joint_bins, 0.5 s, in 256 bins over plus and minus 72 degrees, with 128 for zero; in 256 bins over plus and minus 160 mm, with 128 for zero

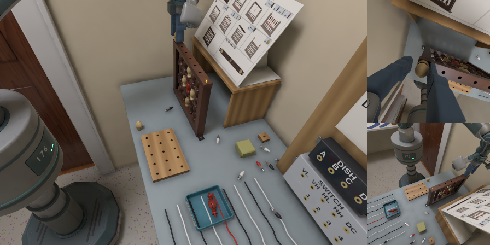R joints -33 53 53 0 74 -166, 633 398 291, -1 0 -100, 33 -94 0, 37. Torso joints 269. Camera 591 -421 690, 6 67 -74, 100 -5 4

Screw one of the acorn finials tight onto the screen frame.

128 128 129 128 127 130 0 128
